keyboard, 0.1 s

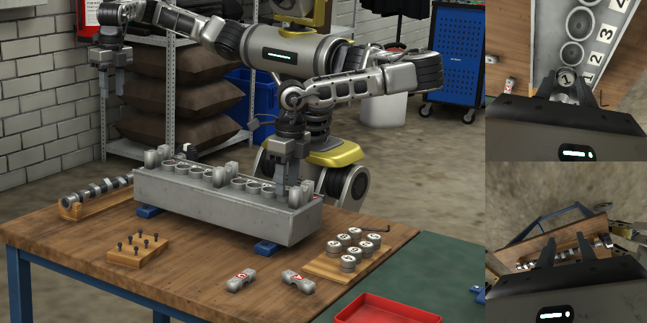R -334 511 2101, 0 100 0, 66 0 75, 40. L 120 606 1664, 0 100 0, 56 0 83, 42. Base. Camera 738, 1 31 95, 100 -4 0

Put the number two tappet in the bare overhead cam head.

L> r2
